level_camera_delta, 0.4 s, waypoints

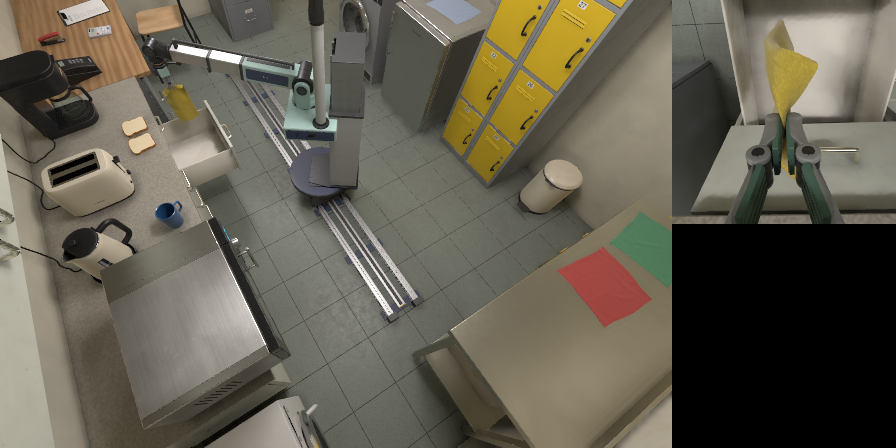R -911 1265 1504, -2 100 0, 52 1 -86, 3. Base. Camera 2154, 1 89 45, 100 -1 0

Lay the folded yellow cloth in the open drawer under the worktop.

R461655528500500498502 B500500500
